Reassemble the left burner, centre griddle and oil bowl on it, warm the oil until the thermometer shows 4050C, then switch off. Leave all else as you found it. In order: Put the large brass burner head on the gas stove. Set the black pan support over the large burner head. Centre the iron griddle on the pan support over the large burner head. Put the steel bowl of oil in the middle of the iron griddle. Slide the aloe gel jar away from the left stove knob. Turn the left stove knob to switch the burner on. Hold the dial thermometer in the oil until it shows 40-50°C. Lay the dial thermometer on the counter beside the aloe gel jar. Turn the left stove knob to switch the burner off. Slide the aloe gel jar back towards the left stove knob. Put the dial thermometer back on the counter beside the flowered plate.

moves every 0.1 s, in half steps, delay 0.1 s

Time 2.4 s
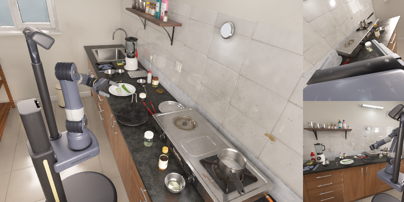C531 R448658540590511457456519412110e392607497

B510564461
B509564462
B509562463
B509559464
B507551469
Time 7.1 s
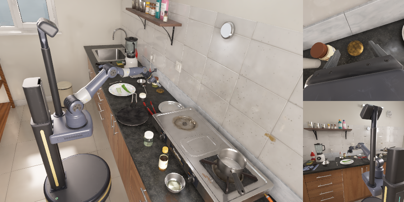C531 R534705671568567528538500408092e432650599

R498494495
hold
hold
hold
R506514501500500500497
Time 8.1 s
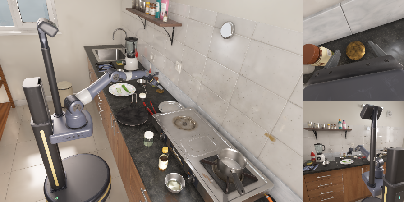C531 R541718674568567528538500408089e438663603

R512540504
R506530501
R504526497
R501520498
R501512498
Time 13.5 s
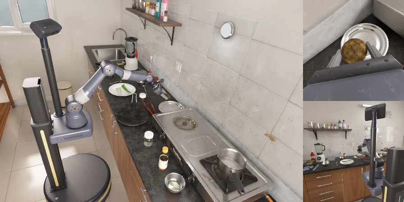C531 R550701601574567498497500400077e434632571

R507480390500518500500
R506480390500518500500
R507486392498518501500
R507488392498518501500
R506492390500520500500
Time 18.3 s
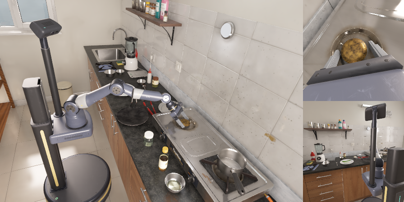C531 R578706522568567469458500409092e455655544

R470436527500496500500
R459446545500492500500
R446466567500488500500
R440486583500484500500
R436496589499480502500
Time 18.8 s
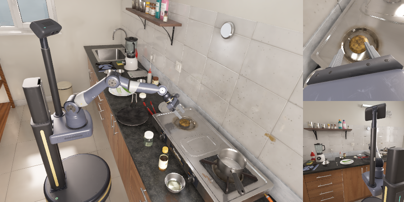C531 R567694535569567473464500407060e443637549

R436496589499480502500
R434496589500482500500
R434498591502482499500
R435498587501482502500
R437498586501482502500
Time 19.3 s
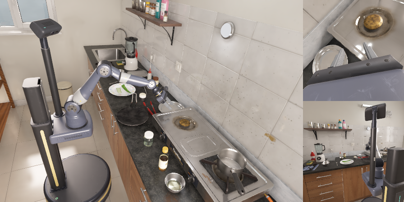C531 R550694559573567485481499402060e428625556

R436498589501480502500
R434498589501480502500
R436498589501480502500
R435498587501482502500
R434498589500482500500
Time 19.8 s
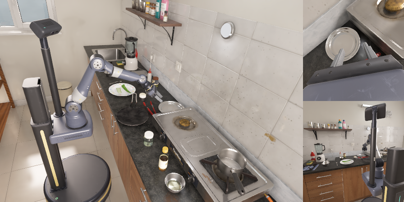C531 R533693583573568498499499400060e416618561

R434498589500480500500
R437498586501480502500
R436498589501482502500
R436498589501482502500
R435500587501482502500
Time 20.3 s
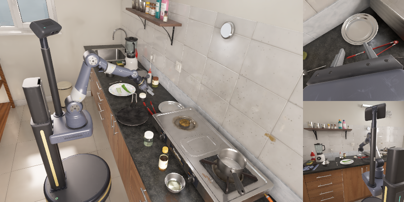C531 R517693605573568510514499401060e408615565

R433498587500480500500
R435498587500480500500
R435500587501482502500
R434500589501482502500
R434498589500480500500
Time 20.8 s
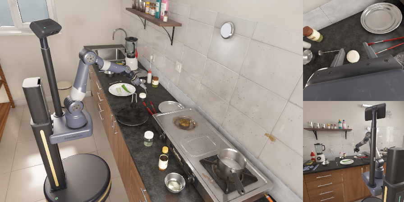C531 R498693632569569523533498406060e401613571

R433498587500480500500
R433498587501480502500
R435498587502482501500
R435498587501482502500
R433500585500480500500
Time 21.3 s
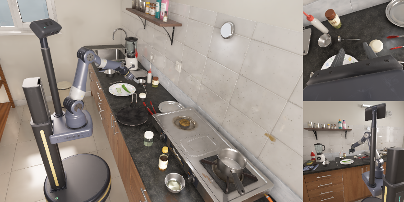C531 R481693654564569534547499412060e397614576

R431498588500480500500
R435498585501482502500
R436498584501482502500
R435498585502480499500
R435498585502480499500
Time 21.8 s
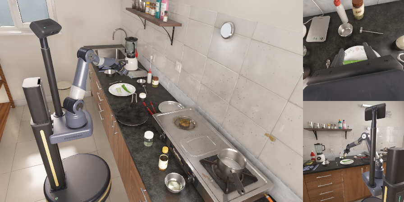C531 R462693680556570545563499423060e394618587

R435498585501480502500
R435498585501482502500
R434498583500482500500
R432498584500480500500
R433498585501480502500
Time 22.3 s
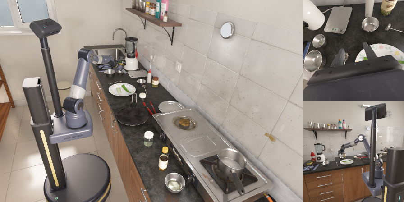C531 R443693704547570554576499435060e391624598

R435498585501482502500
R435498585500482500500
R433498585502480499500
R434498583502482501500
R434498583501482502500
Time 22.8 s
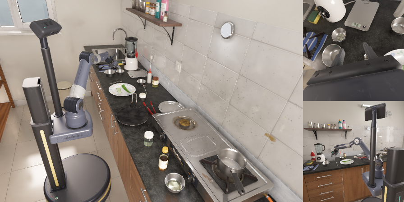C531 R427693725537570560586499448060e388632610

R435498581500482500500
R448498565502484499500
R463498546502490499500
R479496522501494502500
R493498506
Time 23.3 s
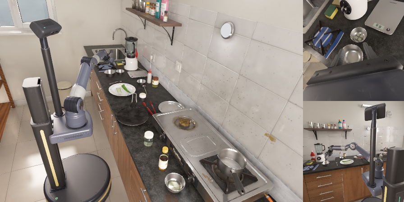C531 R411693745528571565592500461060e384649624

R501496498502500499500
hold
hold
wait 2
R503498497
hold
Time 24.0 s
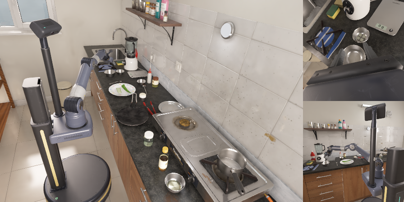C531 R411692746527570566592500462060e385648624

R503498497
hold
hold
hold
R499498496 B499503500
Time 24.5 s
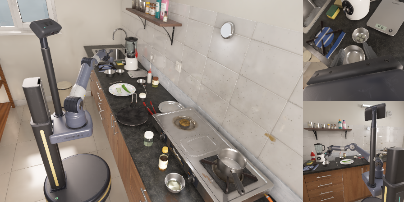C531 R412692746527570566592500462060e385648624

B498512500
B496524501
B493537502
B490548503
B489554503
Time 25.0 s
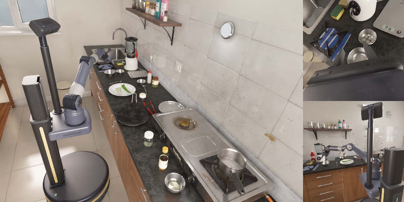C531 R404692756527570566593500462060e379648632

B489560503
B489561503
B488560503
B489556503
B490551502
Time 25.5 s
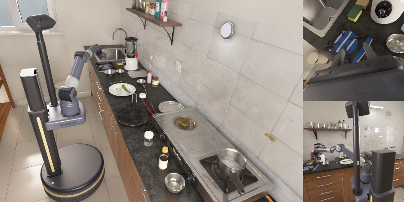C531 R381692787526570566593500463060e357648664

B492543502
B494531502
B496519501
hold
hold
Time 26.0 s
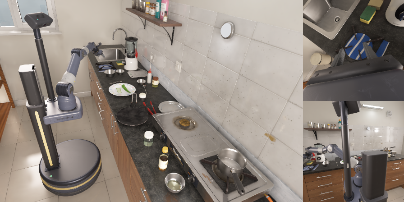C531 R372692799526570566593500464060e348648676

hold
hold
hold
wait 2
E503500
E518500
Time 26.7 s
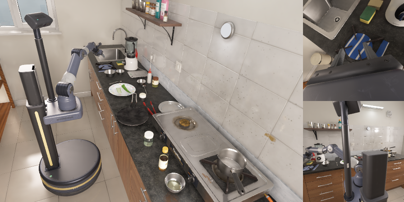C531 R372692799526570566593500464060e348648676

E543500
E575500
E605500
E631500
E649500
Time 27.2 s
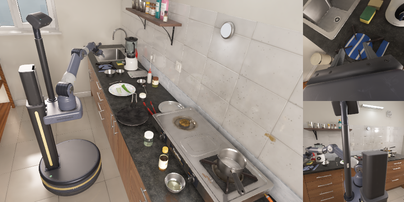C531 R372692799526570566593500464060e348648676

E658500
E658500
E649500
E631500
E606500
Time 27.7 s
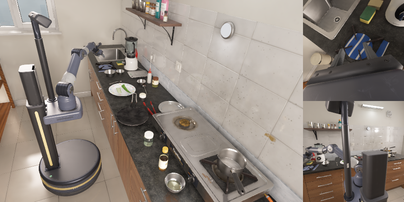C531 R372692799526570566593500464060e348648676

E574500
E542500
hold
hold
hold
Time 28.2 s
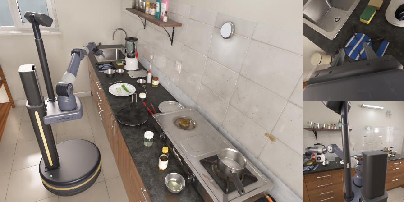C531 R372692799526570566593500464060e348648676

hold
hold
hold
R503508497
R508518497
R509522497500502500500
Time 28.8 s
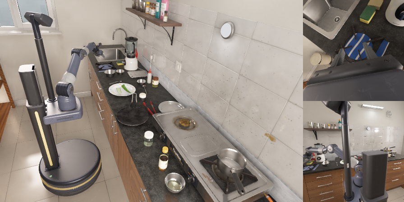C531 R373694799526570566593500464060e348648676

R507518496
R505508496
R503500497
hold
hold
hold
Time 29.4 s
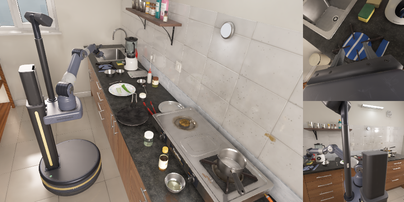C531 R374697799527570566593500463060e349649677

hold
hold
R497498497
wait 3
R500518500500500500468
R501542504
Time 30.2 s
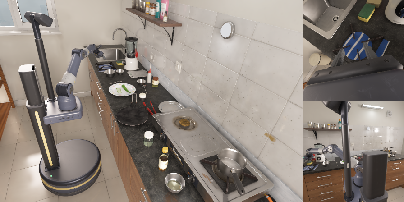C531 R374698799527570566593500463059e349649677

R503562508
R503570508500498500500
R503574508
R502568506
R501556504
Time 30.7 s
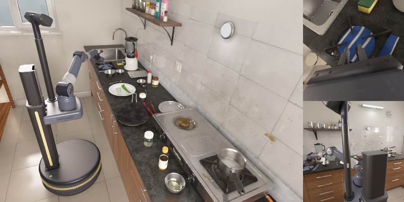C531 R375717802526571566593500463028e350657681

R503542503
R503530501
R501524502
R500512500
hold
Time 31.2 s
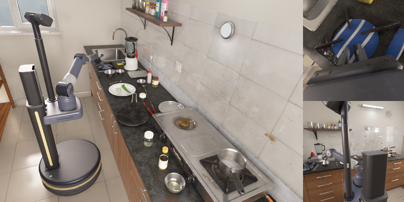C531 R375726803526571566593500464028e350662684

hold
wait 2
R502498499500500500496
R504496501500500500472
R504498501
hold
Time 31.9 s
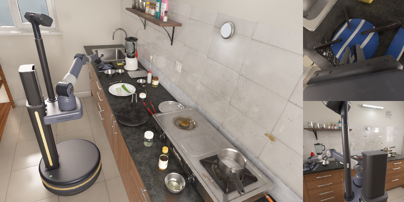C531 R376726803526571566593500463011e351663684

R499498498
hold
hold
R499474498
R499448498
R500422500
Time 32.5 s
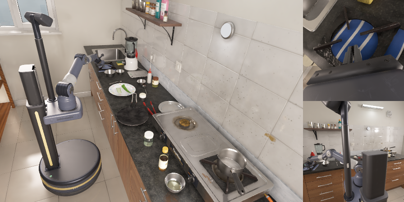C531 R376721803526571565593500464008e350661683

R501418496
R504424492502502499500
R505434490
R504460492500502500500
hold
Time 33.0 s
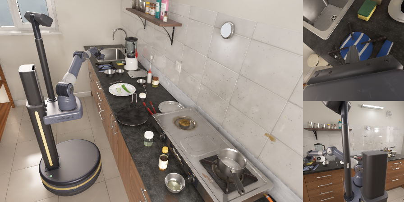C531 R377704802527570566593500463000e350655680

hold
hold
R499498496500500500528
hold
hold
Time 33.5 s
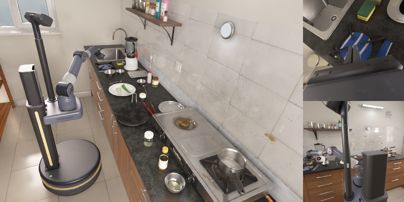C531 R377704802527570566593500462007e350655680

hold
hold
hold
R499500498
R499518498
R497540499
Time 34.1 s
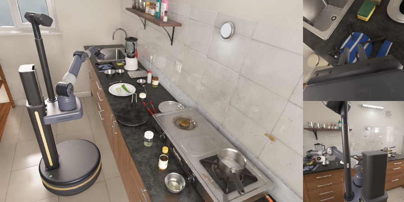C531 R377704802527570566593500462028e350655680

R496560499500498500500
R496568499
R497564499
R500548500
R500536500
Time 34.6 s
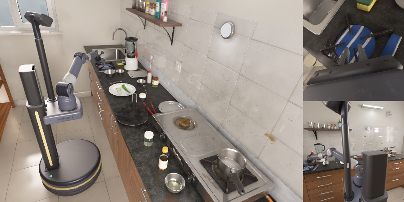C531 R376719803526571566593500463028e350659682

R500526500
R500516500
hold
hold
hold
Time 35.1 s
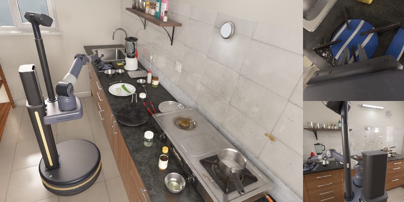C531 R376726803526571566593500463028e351663684

hold
R499498496502500499472
hold
hold
hold
hold
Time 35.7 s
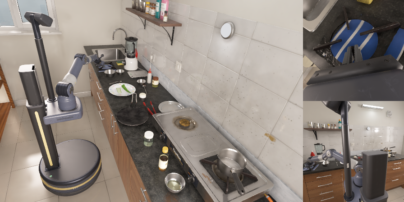C531 R376726803527570566593500463008e350662684

R501498497
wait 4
R502498499
hold
hold
hold
R501482497
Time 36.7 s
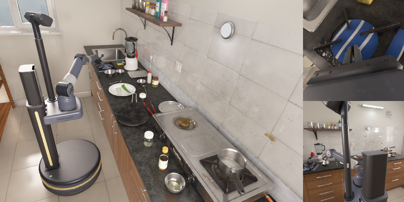C531 R376726803526570566593500463007e351663684

R501468497
R499456498
R499454498
R499458498
R499464498
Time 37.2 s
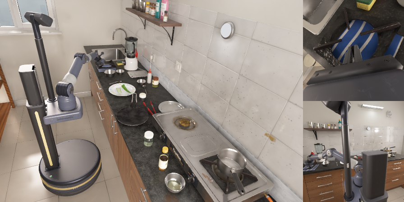C531 R377717803526571566593500463007e351660682

R499476498
hold
R499494498
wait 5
R497494499
hold
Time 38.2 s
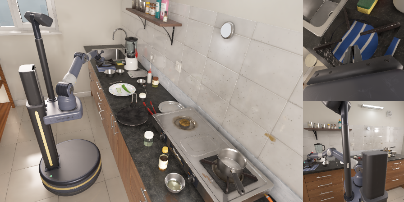C531 R376715803526571566593500463007e350659682

hold
hold
R499472496
R501448496
R508430485504502499500
R516436472502506499500
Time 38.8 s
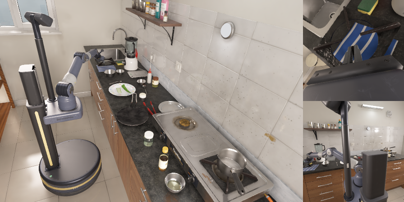C531 R376710803526571566593500463007e350657681

R532448443502510499500
R545474420502514499500
R553484406502518499500
R552490404500518500500
R554492404500516500500
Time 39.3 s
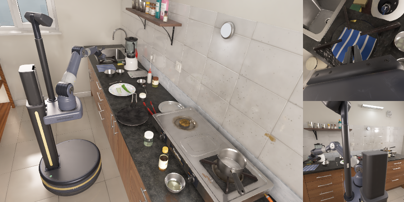C531 R386700787534570563588500453007e352639669

R554492402500516500500
R554490402502518499500
R554490402502520499500
R554490404500518500500
R554490404500518500500
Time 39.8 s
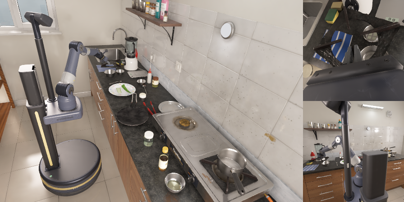C531 R401699761543570557579501439007e355625653

R554490404500518500500
R554492402499518498500
R555492401501518497500
R554490404502518499500
R554490404500518500500
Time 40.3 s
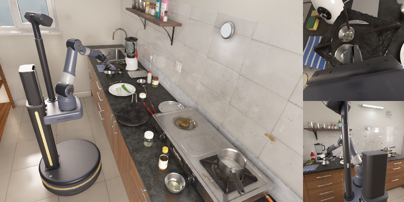C531 R417697732553570548567501426007e356615636

R554490402500518500500
R554490402501518497500
R554490402501518497500
R554492404500518500500
R554490404500518500500
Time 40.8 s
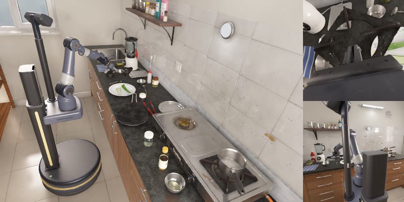C531 R432696706560570538553501415007e356611623

R554490402499518498500
R554490402501518497500
R554490402501518497500
R555490399499518498500
R552490404499518498500
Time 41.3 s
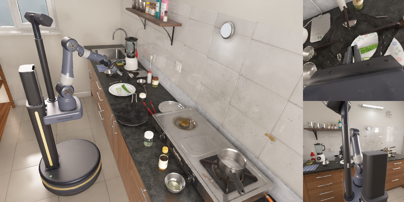C531 R447694680566570528538501408007e356609615

R554492402500518500500
R552490403502518499500
R554490402501518497500
R552490403499518498500
R552490404499518498500
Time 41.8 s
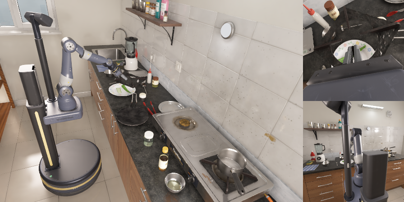C531 R460693656569571518524501403007e357609610

R552490403499518498500
R553492400499518498500
R554492402499518498500
R552492403499518498500
R549490406501518497500
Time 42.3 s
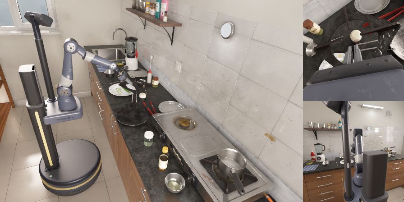C531 R476692628570571504506501400007e364610606

R543492416501516497500
R535492434499512498500
R521494457499508498500
R510494480
hold
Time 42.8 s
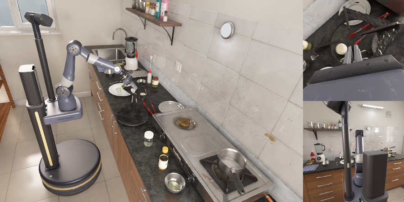C531 R485691610570571497494501400007e370612603

hold
R498496501499500496500
hold
R497496499499500498500
B500499500
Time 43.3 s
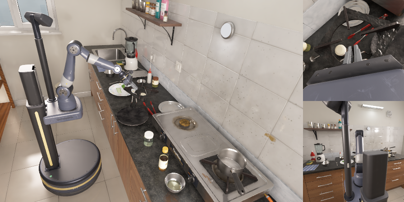C531 R485691610571570496494501400007e369612604

R499496498 B502493500
B504480500
B507466499
B510455498
B512447498
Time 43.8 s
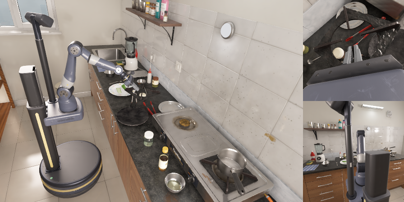C531 R492691601571570496494500400007e377612593

B513441499
B512442499
B512445499
B511452499
B509461499
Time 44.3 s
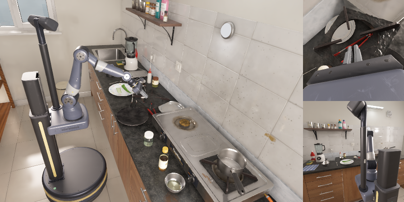C531 R510691575571570496494501400007e395612567

B506473499
B502488499
hold
hold
hold
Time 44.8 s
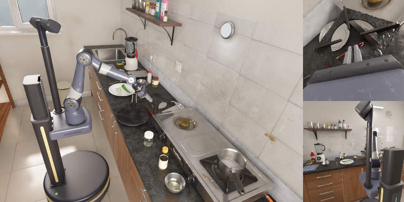C531 R515691567571570495493500400007e399612561

hold
hold
hold
E499500
E488500
E463500
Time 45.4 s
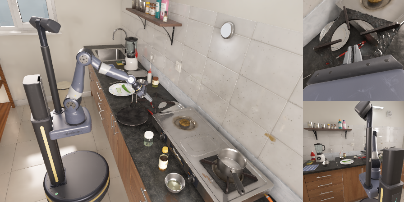C531 R515691567571570495493500400007e399612561

E430500
E398500
E373500
E358500
E356500
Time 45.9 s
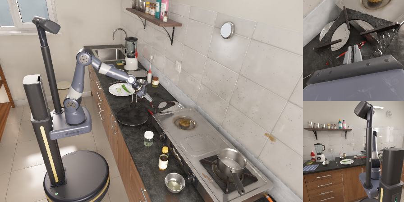C531 R515691567571570495493500400007e399612561

E368500
E391500
E424500
hold
hold
